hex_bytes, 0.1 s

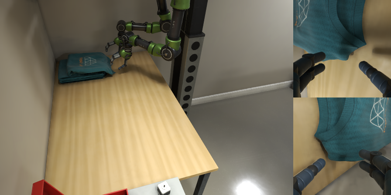R -288 811 1556, -67 72 -19, -69 -70 -20, 60, tips 0 -39 145, 12 38 147, -12 38 147. L -223 812 1348, -66 72 -19, 69 69 21, 60, tips 0 39 145, 12 -38 147, -12 -38 146. Base. Camera 1716, 1 64 77, 100 -1 0

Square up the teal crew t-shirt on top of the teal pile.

7FF8077FA7F47FE7FE8978008198008007DB7FF8007E57FF8007FA7F980C8027FE89E8007E880080081F80380081B800800800800
